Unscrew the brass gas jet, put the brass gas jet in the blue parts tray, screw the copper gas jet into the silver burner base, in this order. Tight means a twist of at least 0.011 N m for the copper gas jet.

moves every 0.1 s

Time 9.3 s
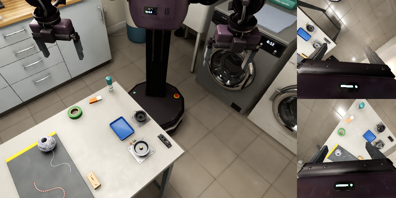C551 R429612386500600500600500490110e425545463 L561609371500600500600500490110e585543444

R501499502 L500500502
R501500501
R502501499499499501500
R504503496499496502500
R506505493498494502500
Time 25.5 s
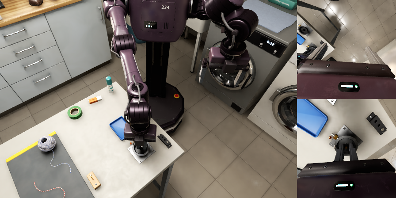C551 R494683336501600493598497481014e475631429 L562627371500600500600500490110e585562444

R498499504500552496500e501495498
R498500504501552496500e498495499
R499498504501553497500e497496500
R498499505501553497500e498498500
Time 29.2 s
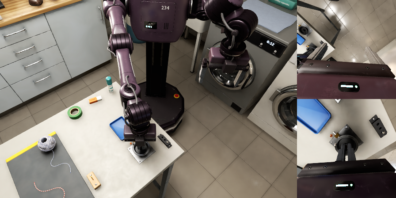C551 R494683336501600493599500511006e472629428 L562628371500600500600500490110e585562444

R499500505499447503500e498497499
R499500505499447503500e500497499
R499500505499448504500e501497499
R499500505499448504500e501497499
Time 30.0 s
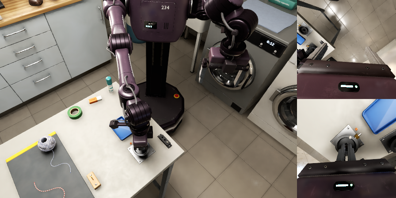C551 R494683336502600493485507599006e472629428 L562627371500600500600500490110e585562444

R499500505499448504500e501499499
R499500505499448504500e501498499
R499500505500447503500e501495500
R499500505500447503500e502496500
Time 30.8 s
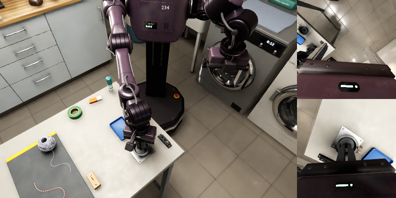C551 R494683336501600493403503523006e472629428 L562628371500600500600500490110e585562444

hold
R499499504500500500500
hold
hold
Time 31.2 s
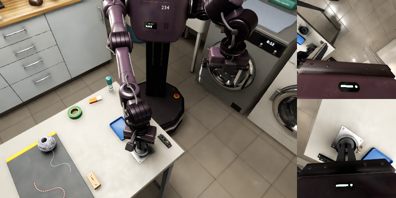C551 R494683336501600493403503523006e472627428 L562627371500600500600500490110e585562444

hold
R499499504500500500500
hold
hold
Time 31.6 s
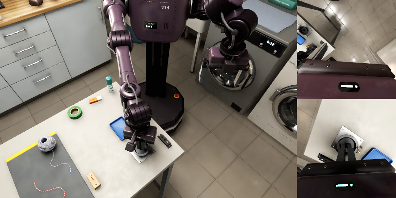C551 R494683336501600494403502523006e472625428 L562627371500600500600500490110e585562444

hold
R499499504499500500508
hold
hold
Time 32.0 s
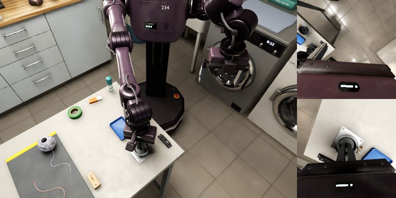C551 R494683336501600493403502522006e472627428 L562628371500600500600500490110e585562444

hold
hold
R498499505
R498499505500506499500e499494499
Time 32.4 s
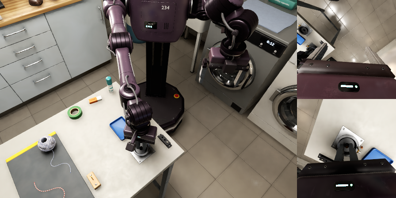C551 R494683335501600493403502524014e472628428 L562628371500600500600500490110e585562444

R498500505500525498500e500494498
R499499505500542497500e500505501
R499500506501550496500e500509502
R499499505501552496500e502503501
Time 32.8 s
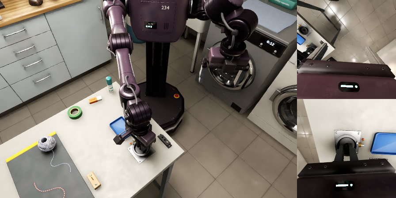C551 R494683336501600493436506576014e472629428 L562628371500600500600500490110e585562444

R499499505501553496500e500499501
R499498505500553497500e498497500
R498498505500553497500e499498499
R498499505501553496500e500497500
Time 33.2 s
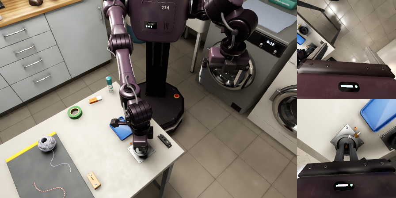C551 R494683336501600493511507599014e472630428 L562627371500600500600500490110e585562444

R498500504501553496500e502499501
R499499504501553496500e505503502
R499499505501553496500e506502503
R498499505500552497500e506497500
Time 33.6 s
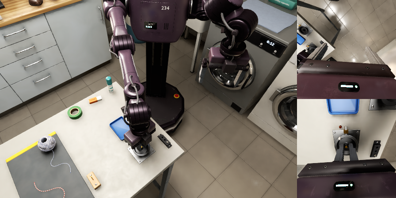C551 R494683336502600494580502560014e474631429 L562627371500600500600500490110e585562444

R498499505500552497500e504495499
R499499505501552497500e500494500
R498499504501553497500e498495500
R497499504500553496500e500496498
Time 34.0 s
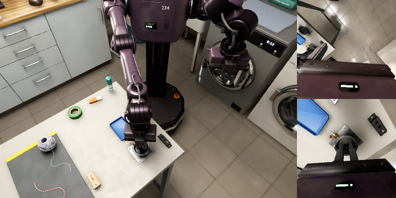C551 R494683336501600493599498485014e475631429 L562628371500600500600500490110e585562444

R498499504500553496500e501496500
R499499505501552496500e499496500
R499499505501552496500e498498499
R498498504500553497500e499498499
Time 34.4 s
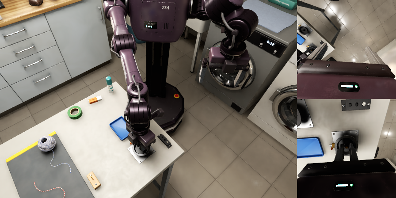C551 R494683336501600493558494419014e475631429 L562628371500600500600500490110e585562444

R498500504500553497500e499497498
R499499504500553496500e500496499
R498499504500553496500e499496498
R499499504501553496500e498496500
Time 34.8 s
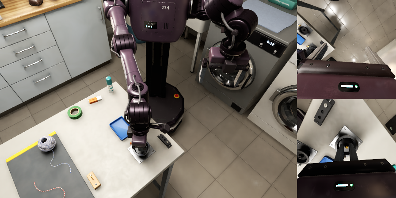C551 R494683336501600493481494402014e475631429 L562628371500600500600500490110e585562444

R498499504501553496500e498497499 Le497502497
R498498505500549496500e501497499
R498498505500531498500e501495500
Re499497499
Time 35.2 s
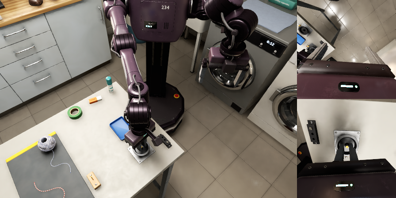C551 R494683336501600494431496428014e475630429 L562628371500600500600500490110e585562444

hold
hold
R498499504
hold
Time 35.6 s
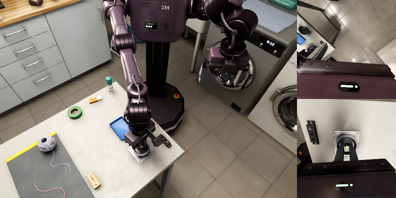C551 R494683336501600494431496428014e475630429 L562628371500600500600500490110e585562444

R499499504500500500494
hold
hold
hold
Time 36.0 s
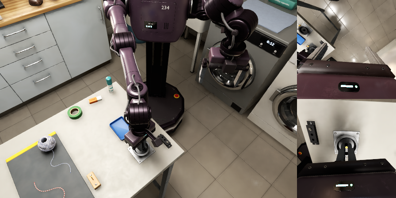C551 R494683335501600494431496428007e475628429 L562628371500600500600500490110e585562444

R499499505500500500497
hold
hold
hold
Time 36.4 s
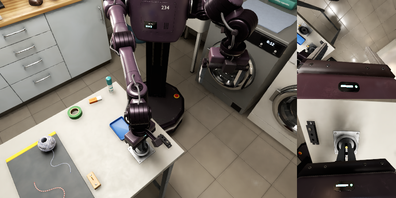C551 R494683335501600494431496428006e475627428 L562628371500600500600500490110e585562444

R499499505499488500500
R499499505499467502500
R498499505499452503500
R498499505499447503500
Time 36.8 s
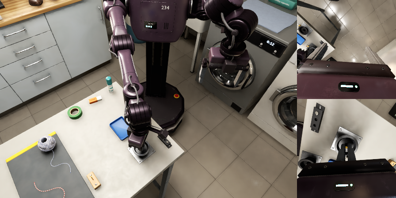C551 R494683336501600493477494403006e473631429 L562628371500600500600500490110e585562444

R498499505499447503500
R499499505499448504500e497491498
R499499505499448504500e500494498
R499499505500447504500e501496501
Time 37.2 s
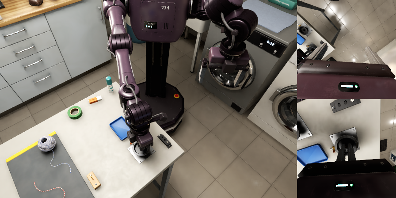C551 R494683336501600493554494416006e472630428 L562628371500600500600500490110e585562444

R499499505500447503500e501498501
R499499505499447503500e499497499
R499499504499448503500e500496500
R499499504499448504500e501496500
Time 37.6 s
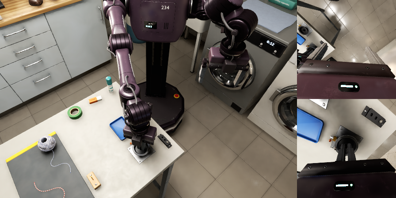C551 R494683336501600493598497481006e472629428 L562628371500600500600500490110e585562444

R499499504499447504500e499497501
R499499504499447503500e500497499
R499499504499447503500e500497499
R499499504499447504500e500497500
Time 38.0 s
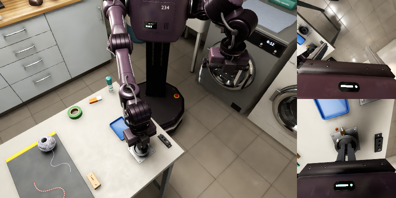C551 R494683336501600493582503558006e472629428 L562628371500600500600500490110e585562444

R499499504499447504500e500496500
R500499505499448503500e500498499
R500499505499447503500e499499500
R500499505499447504500e501499500
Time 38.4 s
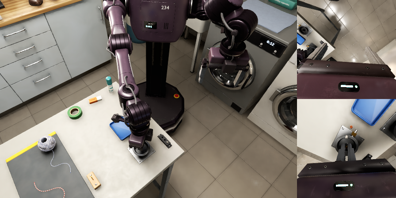C551 R494683336501600493515506599006e472629428 L562628371500600500600500490110e585562444

R500499505499447504500e502497499
R500499505499447503500e500497499
R500499505499447503500e500497499
R500499505499447504500e500497500
